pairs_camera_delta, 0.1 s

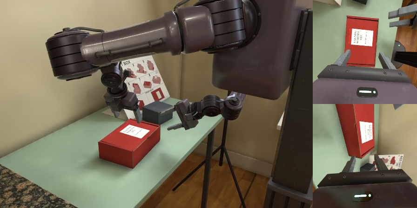R 44 70 1150, -78 30 54, -44 -89 -13, 57. L -110 49 1048, 17 69 70, 90 19 -40, 88. Base. Camera 632, 1 -92 -39

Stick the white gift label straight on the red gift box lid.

R: position x=+17 y=-35 z=+16 rotation rx=-2.3 ry=+1.7 rz=-4.2 grip=+2 | L: position x=-13 y=-9 z=-13 rotation rx=+0.0 ry=+0.2 rz=-0.5 grip=+2 | base forward=+0 left=+0 turn_left=+0.0
